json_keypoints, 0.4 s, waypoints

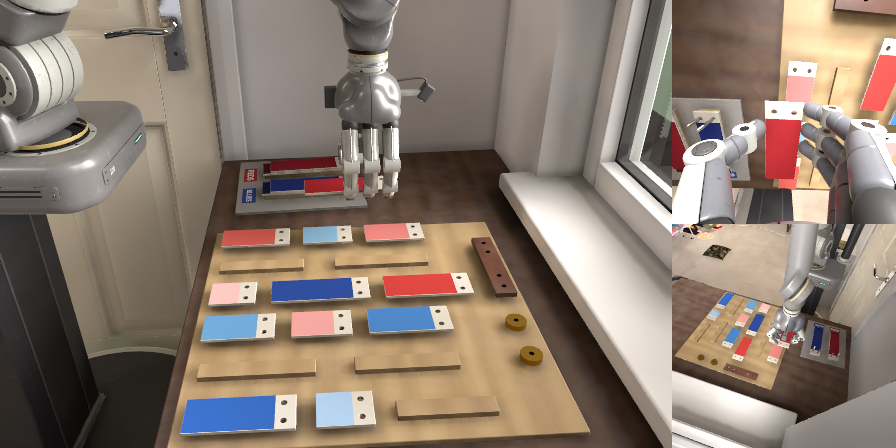R 553 34 108, 0 -1 -100, 11 -99 1, 47, tips 0 -37 176, 30 33 178, 0 33 178, -30 33 178. Camera 549 -877 548, -5 86 -50, 100 4 -2
{"arm": {"points": [553.2, 35.7, 227.6, 549.3, 67.4, 107.2, 556.4, 1.1, 108.0], "thumb": [0.0, -36.7, 175.5], "index": [30.3, 33.2, 177.7], "middle": [0.0, 33.2, 177.9], "ring": [-30.3, 33.2, 178.2]}}

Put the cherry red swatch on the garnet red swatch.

{"arm": {"points": [506.9, 177.7, 228.7, 503.1, 202.6, 108.5, 509.5, 150.7, 108.9], "thumb": [0.0, -33.0, 174.7], "index": [30.3, 31.6, 177.2], "middle": [0.0, 31.6, 177.4], "ring": [-30.3, 31.1, 177.9]}}
